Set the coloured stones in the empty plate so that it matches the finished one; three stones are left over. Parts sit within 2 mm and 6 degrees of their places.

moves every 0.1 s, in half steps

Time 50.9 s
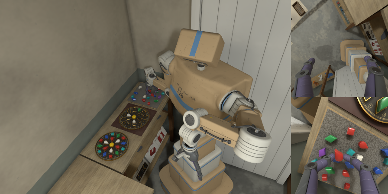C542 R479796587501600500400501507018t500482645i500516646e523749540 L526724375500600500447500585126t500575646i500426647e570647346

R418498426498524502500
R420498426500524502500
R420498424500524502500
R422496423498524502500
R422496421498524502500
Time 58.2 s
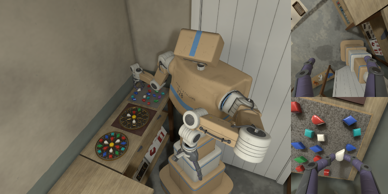C542 R453796607501600506405499532018t500482646i500517646e498743555 L526724375500600500447500585126t500575646i500426647e570647346

R503500395498506498500
R501498395498506500500e543518468
R501498393498506500500
R501498395498506500500
R503500395498506500500
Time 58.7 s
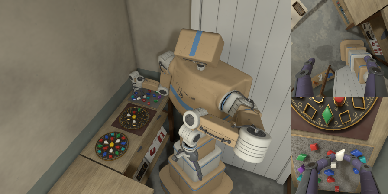C542 R453796580502600506407500537018t500482646i500517646e510748547 L526724375500600500447500585126t500575646i500426647e570647346

R503500393498506500500
R501498395498506500500
R501500395498506500500
R502504405498506500500
R502510417498506498500
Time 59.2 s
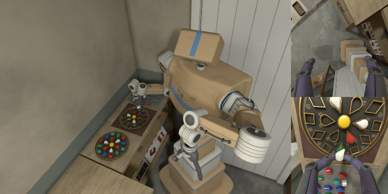C542 R453797553502600505409500542018t500482646i500517646e517749545 L526724375500600500447500585126t500575646i500426647e570647346

R500512442498506498500
R500512462498504500500
R502508482
R501502494
hold
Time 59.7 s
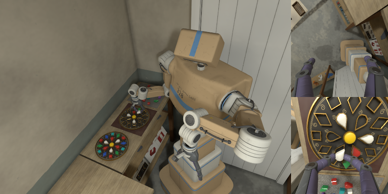C542 R453799543503600505410501544018t500482646i500517646e517749543 L526724375500600500447500585126t500575646i500426647e570647346

hold
R502508500
R502518498
R502520498
R502518500t500508497i500489496
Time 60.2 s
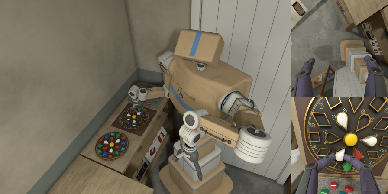C542 R453803543503600504410501544018t500482646i500517646e517749541 L526724375500600500447500585126t500575646i500426647e570647346

R502512502t500503499i500496499
Rt500499500i500501500
Rt500497500i500503500
Rt500497500
hold
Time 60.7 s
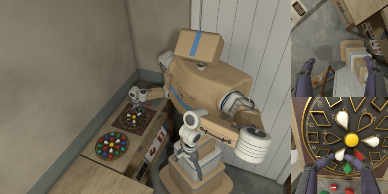C542 R453804543503600504410501544025t500479646i500520646e518750540 L526724375500600500447500585126t500575646i500426647e570647346

Rt500498500i500501500
Ri500502500
R502486500
R502472502t500499500
R503462508500494500500
R504458518500488500500
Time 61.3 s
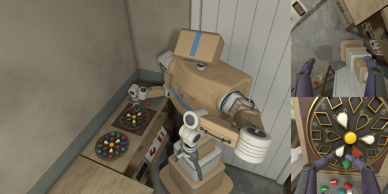C542 R454799544503600505409500542028t500477646i500522646e518749543 L526724375500600500447500585126t500575646i500426647e570647346

R506468542498482500500t500504499i500495499
R510484563498478500500t500499500i500501500
R518494583498474500500t500503499i500494499
R528496596498474500500t500499501i500501501
R536498597498474500500t500504500i500495499
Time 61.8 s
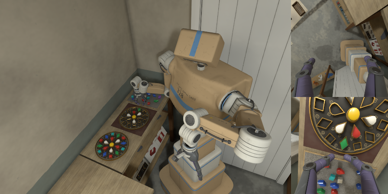C542 R458796563501600502402501522024t500479645i500519646e519749542 L526724375500600500447500585126t500575646i500426647e570647346

R542498598500472500500t500499501i500502501
R552498593500472500500
R557500589500474500500
R565502584500474500500
R570506577500474500500
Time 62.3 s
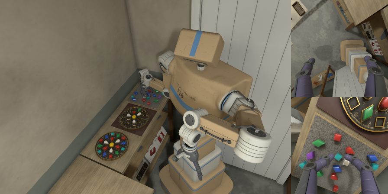C542 R472796586500600500400500497025t500479646i500520647e518750540 L526724375500600500447500585126t500575646i500426647e570647346

R569512565500474500500
R562516552502476498500
R548514537502478498500
R533512525500484498500
R517506512500492500500
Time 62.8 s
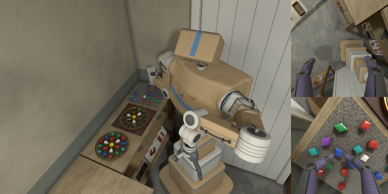C542 R484800597500600500402500479025t500478646i500520647e517750539 L526724375500600500447500585126t500575646i500426647e570647346

hold
hold
hold
R500512498
R500524498
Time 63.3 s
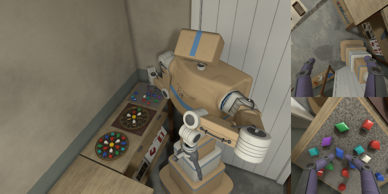C542 R485801597500600500402500478025t500478646i500520647e517750539 L526724375500600500447500585126t500575646i500426647e570647346

R500524498
R502516500502500500500t500505500i500495500
R502508500
R502502500t500505500i500495500
R502500500t500501499i500498499
Rt500505498i500492497
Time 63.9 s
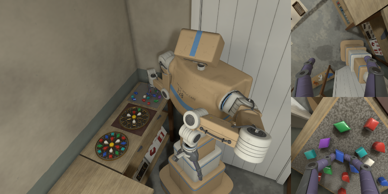C542 R485806597500600501402500478019t500482646i500517647e516750537 L526724375500600500447500585126t500575646i500426647e570647346

Rt500509496i500486494
Rt500511496i500484494
R502496502
R502486502
R500472500
R495462494500508500500
R489458487498516500500e520496518
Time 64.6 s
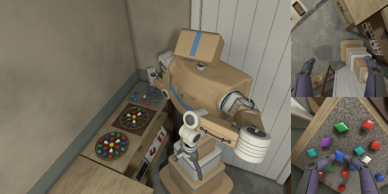C542 R484801596500600501402501480017t500483646i500516646e517750538 L526724375500600500447500585126t500575646i500426647e570647346

R473466469498526500500e520496514
R455478450500534500500
R439488432500536500500
R429494417498538500500
R427498413498538502500
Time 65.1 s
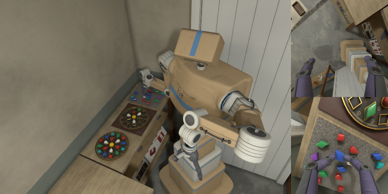C542 R474796584501600501400501506017t500483646i500516646e521749541 L526724375500600500447500585126t500575646i500426647e570647346

R427498411498538502500
R431496411498538502500
R432498406498538502500
R434498404498538502500
R436496402498538502500
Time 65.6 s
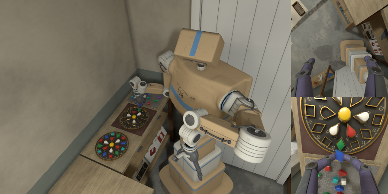C542 R455796560501600501408501539017t500483646i500516646e516749543 L526724375500600500447500585126t500575646i500426647e570647346

R440496402498540502500
R444496401498538502500
R446496401498538502500
R446498401498538502500
R452502406498538502500
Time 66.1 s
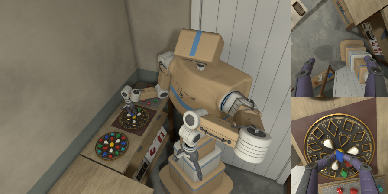C542 R440796534501600500427500568017t500483646i500516646e502748540 L526724375500600500447500585126t500575646i500426647e570647346

R460506420498538502500
R472510439498532500500
R484510459498522500500
R492504481500512502500
hold
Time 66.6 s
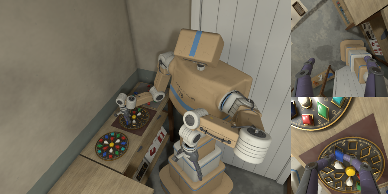C542 R432799517501600500449500586017t500483646i500516646e494747532 L526724375500600500447500585126t500575646i500426647e570647346

hold
R502498502498500500500
hold
hold
R502508500
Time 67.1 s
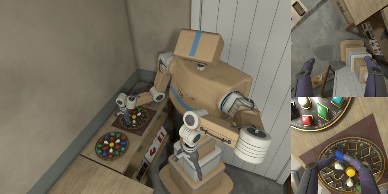C542 R432799517500600500449501586017t500483646i500516646e494747532 L526724375500600500447500585126t500575646i500426647e570647346

R504520498500498500500
R504522500
R502518500t500508497i500488496
R502512500t500503499i500496499
Rt500499500i500501500
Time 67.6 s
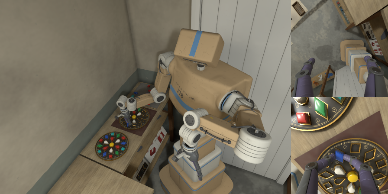C542 R432805517501600500448501586018t500483646i500517646e495747529 L526724375500600500447500585126t500575646i500426647e570647346

Rt500497500i500503500
R502498502t500497500i500503500
hold
hold
R502486502t500499500i500501500
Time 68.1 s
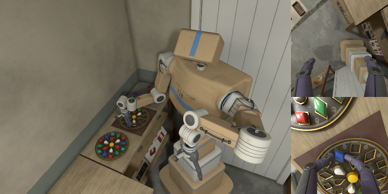C542 R432805517501600500448501586024t500479646i500520647e496747529 L526724375500600500447500585126t500575646i500426647e570647346

R502472502500498500500t500499500i500501500
R501460510500492500500t500499500i500501500
R502458520500486500500t500501500i500498500
R505468546500478500500t500501500i500499500
R505482572500472500500
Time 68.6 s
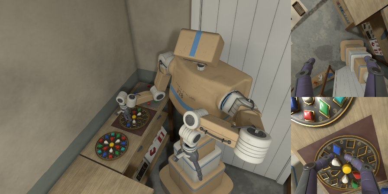C542 R432797521500600500440500580024t500479646i500520647e495747535 L526724375500600500447500585126t500575646i500426647e570647346

R505492594500468500500
R507498608500468500500
R507498612500468500500
R508498616502468500500
R507498614502468500500
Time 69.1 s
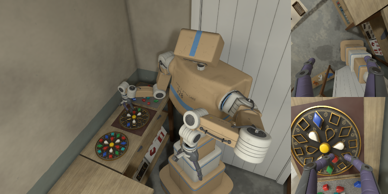C542 R434796548500600499420501560024t500479646i500520647e498747539 L526724375500600500447500585126t500575646i500426647e570647346

R506498616502468500500
R505498614502468500500
R507498614502468500500
R506500616502468500500
R505502614502468500500
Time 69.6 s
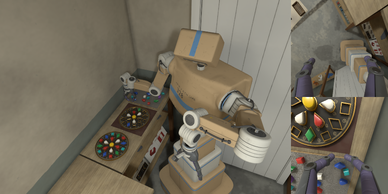C542 R435796579501600499406501534024t500479646i500520647e492744546 L526724375500600500447500585126t500575646i500426647e570647346

R506508604502468500500
R507512590502468500500
R504512564502474502500
R502510542502480502500
R502504520
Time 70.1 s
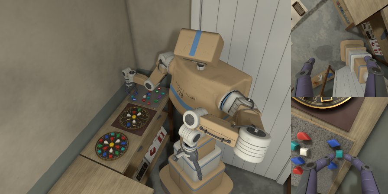C542 R436800599500600499400501510024t500479646i500520647e486739554 L526724375500600500447500585126t500575646i500426647e570647346

R503500508502496500500
hold
hold
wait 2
R504496498
hold
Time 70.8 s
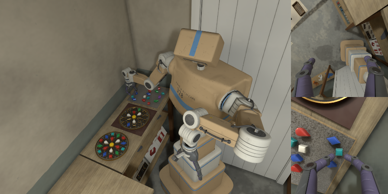C542 R436800600501600500400501508024t500479646i500520647e486739555 L526724375500600500447500585126t500575646i500426647e570647346

hold
hold
R502508498
R504520496498500502500
R504522496
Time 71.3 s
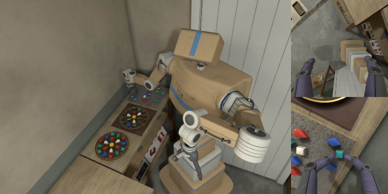C542 R436803600500600500400500508024t500479646i500520647e486739554 L526724375500600500447500585126t500575646i500426647e570647346

R502516498t500504500i500495500
R502508498
Rt500504500i500495500
Rt500501500i500498499
R504498500t500504498i500493497
Rt500508497i500487495
Rt500511496i500484494
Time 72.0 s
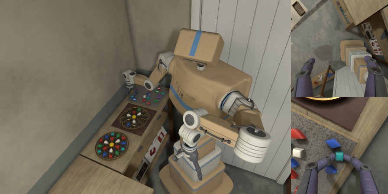C542 R436805599500600500400500508016t500483645i500516646e486739554 L526724375500600500447500585126t500575646i500426647e570647346

R502496500t500510496
R502484500t500510496
R502470498
R503460492
R504458483500498500500
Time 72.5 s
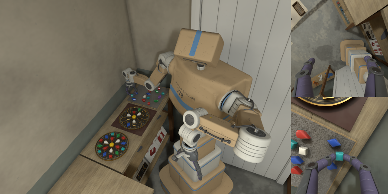C542 R436801599500600500400500508016t500483645i500516646e487739554 L526724375500600500447500585126t500575646i500426647e570647346

R508468463500496500500
R510480443500494500500
R512492422500492500500
R513496410500492500500
R515498406500494500500
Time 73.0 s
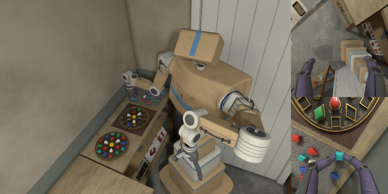C542 R438797580500600501400500502016t500483645i500516646e494745545 L526724375500600500447500585126t500575646i500426647e570647346

R515498406498494498500
R513504414498494498500
R513508426498494500500
R509512447500494500500
R507512467
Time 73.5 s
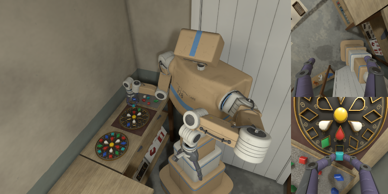C542 R441799562501600501400501497016t500483645i500516646e503749537 L526724375500600500447500585126t500575646i500426647e570647346

R504506483498498500500
hold
hold
R502498502
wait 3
R500498502
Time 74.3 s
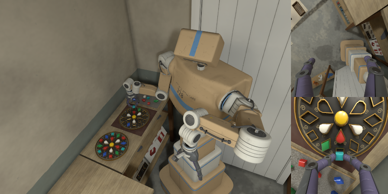C542 R441800560500600500400500496016t500483645i500516646e504749536 L526724375500600500447500585126t500575646i500426647e570647346

hold
hold
hold
R502508500
R500518498500498500500
R500520498
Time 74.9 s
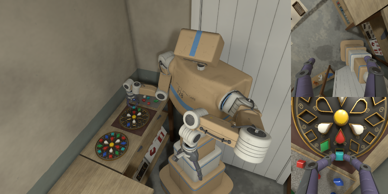C542 R441802560500600500400500496016t500483645i500516646e504749536 L526724375500600500447500585126t500575646i500426647e570647346

R500516500t500507498i500488496
R502510500t500503499i500496499
R502504500t500499500i500501500
Rt500497500i500503500
Rt500497500i500503500
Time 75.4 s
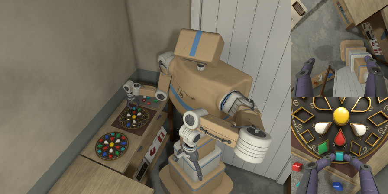C542 R441805560501600500400501495020t500481646i500517647e504749535 L526724375500600500447500585126t500575646i500426647e570647346

hold
Ri500502500
R502496502i500502500
R502484502t500499500
R502472502
R505462506500498500500
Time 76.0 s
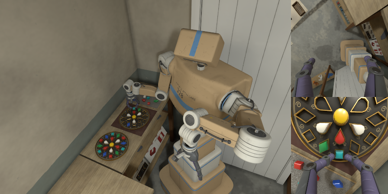C542 R441802560500600500400500495025t500479646i500521647e504749536 L526724375500600500447500585126t500575646i500426647e570647346

R512458515500496500500
R524468534500492500500e508500517
R535482553500488500500
R545492570500488500500
R554496581500488500500
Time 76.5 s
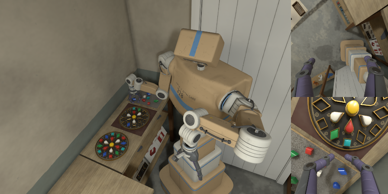C542 R448796571500600500401500488026t500479646i500521647e506749539 L526724375500600500447500585126t500575646i500426647e570647346

R559498589502488500500
R557498587502488498500
R557498589502488498500
R557498589500488500500
R559500589502488500500
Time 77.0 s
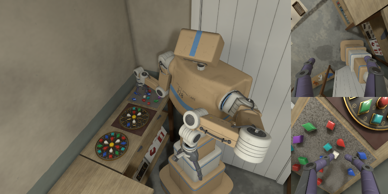C542 R462796593500600499403500477026t500479646i500521647e506748544 L526724375500600500447500585126t500575646i500426647e570647346

R557504585502488500500
R552508577502488498500
R543512566502488500500
R533514549502490500500
R523512532502492500500
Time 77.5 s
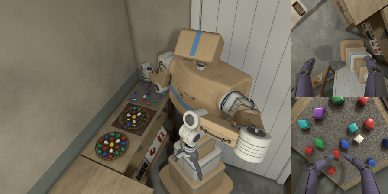C542 R474799612500600500406500466026t500479646i500521647e505746552 L526724375500600500447500585126t500575646i500426647e570647346

R514506515
R507500505
hold
hold
R502510498
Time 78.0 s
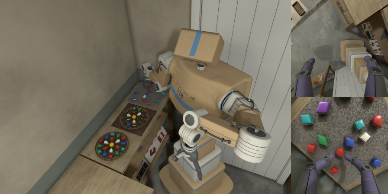C542 R475800614500600500406500465026t500479646i500521647e505745553 L526724375500600500447500585126t500575646i500426647e570647346

R502522496
R502524496
R502516498t500504500i500495500
R502508498
R502502500t500504500i500495500
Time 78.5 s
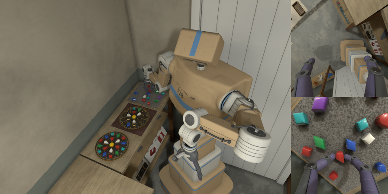C542 R475805614500600500406500465021t500481646i500519647e505746553 L526724375500600500447500585126t500575646i500426647e570647346

Rt500501500i500497499
Rt500505498i500492497
Rt500509496i500486494
Rt500511496i500484494
R502496500i500484494
R502484500
R502472498500502500500
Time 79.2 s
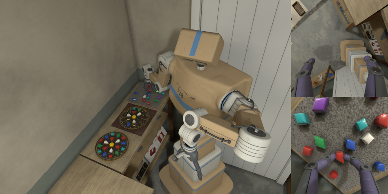C542 R475804614500600500406500465018t500482645i500517646e505746553 L526724375500600500447500585126t500575646i500426647e570647346

R499462494500508500500
R495458488498516500500
R487466475498528500500
R480480460500536500500
R474490444500540500500
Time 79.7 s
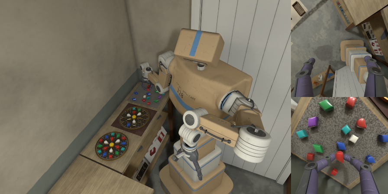C542 R472797607501600500401501487018t500482645i500517646e506746550 L526724375500600500447500585126t500575646i500426647e570647346

R469496437500540500500
R467498433498540500500
R467498433498540502500
R467496435500540502500
R465498433500540500500
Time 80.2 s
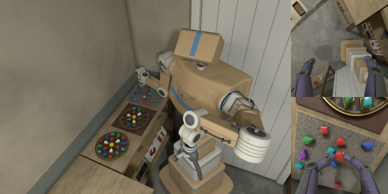C542 R463796590501600501403500523018t500482645i500517646e510749544 L526724375500600500447500585126t500575646i500426647e570647346

R465498433498540500500
R467498433498540502500
R465496433498540502500
R465498433498540500500
R465498433498540500500
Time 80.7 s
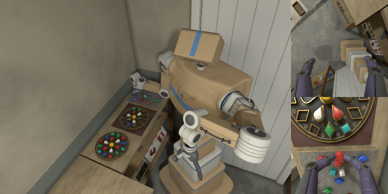C542 R454796574501600500415501553018t500482645i500517646e511749542 L526724375500600500447500585126t500575646i500426647e570647346

R467498433500540502500
R467496435500540502500
R467496433498542500500
R465498433498542500500
R465498433498540502500
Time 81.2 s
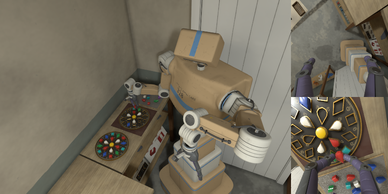C542 R444797554501600500443500582018t500482645i500517646e508749542 L526724375500600500447500585126t500575646i500426647e570647346

R465496433498540502500
R465496435498540500500
R465496435500540500500
R467498435500540500500
R470502441498540502500
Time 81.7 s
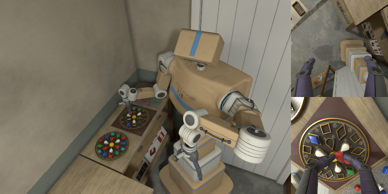C542 R435797537501600500476500597018t500482645i500517646e500748540 L526724375500600500447500585126t500575646i500426647e570647346

R475508448498540502500
R482510462498532500500
R487510475500524500500
R495506486500514500500
hold
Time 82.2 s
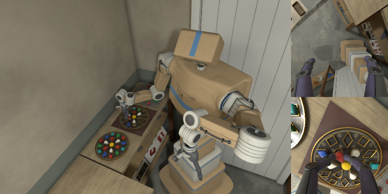C542 R431799529501600500498500600018t500482645i500517646e494747536 L526724375500600500447500585126t500575646i500426647e570647346

hold
hold
R504508500
R504520498500498502500
R504522498
R504518500t500508497i500488496
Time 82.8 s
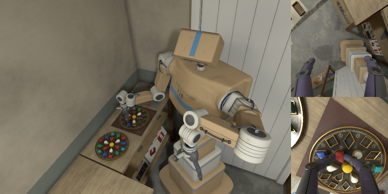C542 R431802529500600500498500600018t500482645i500517646e495747533 L526724375500600500447500585126t500575646i500426647e570647346

R502510500500500500500t500503499i500496499
Rt500499500i500501500
Rt500497500i500503500
R502498502t500497500i500503500
hold
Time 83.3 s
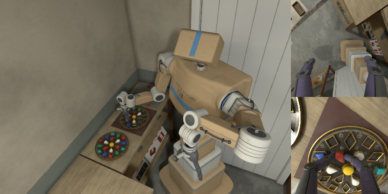C542 R431805529500600500498500600024t500479646i500520647e495747532 L526724375500600500447500585126t500575646i500426647e570647346

Ri500502500
R502496500t500499500
R502484500
R502472502t500499500i500501500
R505462508
